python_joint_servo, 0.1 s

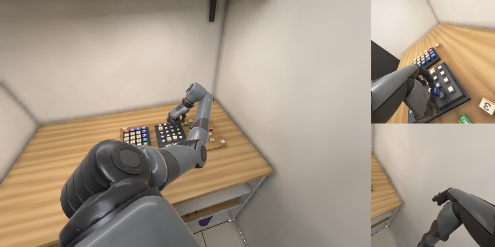R joints 95 68 -53 136 85 -98 89, 450 -55 408, 0 1 -100, 100 -1 0, 96, tips 17 -13 122, 29 106 123, 6 107 125, -18 107 121. L joints 46 12 53 57 -58 -115 114, 456 557 64, 0 -1 -100, 95 -33 0, 7, tips 17 -30 107, 25 -61 109, 6 -45 63, -14 -42 56. Torso joints 665. Base. Head 50 42. Camera 105 64 607, 48 57 -67, 76 -65 0
right.servo_j([1.657, 1.186, -0.926, 2.368, 1.487, -1.711, 1.549])
right.gripper.move(0.096)
right.move_thumb(0.017, -0.013, 0.122)
right.move_index(0.029, 0.106, 0.123)
right.move_middle(0.006, 0.107, 0.125)
right.move_ring(-0.018, 0.107, 0.121)
left.servo_j([0.800, 0.201, 0.928, 0.994, -1.009, -2.014, 1.984])
left.gripper.move(0.007)
left.move_thumb(0.017, -0.030, 0.107)
left.move_index(0.025, -0.061, 0.109)
left.move_middle(0.006, -0.045, 0.063)
left.move_ring(-0.014, -0.042, 0.056)
torso.move(0.665)
base.move(0.000, 0.000, 0.000)
head.move(0.868, 0.730)

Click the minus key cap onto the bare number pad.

right.servo_j([1.656, 1.188, -0.925, 2.368, 1.489, -1.710, 1.547])
left.servo_j([0.838, 0.218, 0.987, 0.929, -1.037, -2.012, 2.065])
left.gripper.move(0.000)
left.move_thumb(0.020, -0.047, 0.099)
left.move_index(0.024, -0.044, 0.098)
left.move_middle(0.006, -0.044, 0.064)
left.move_ring(-0.013, -0.042, 0.057)
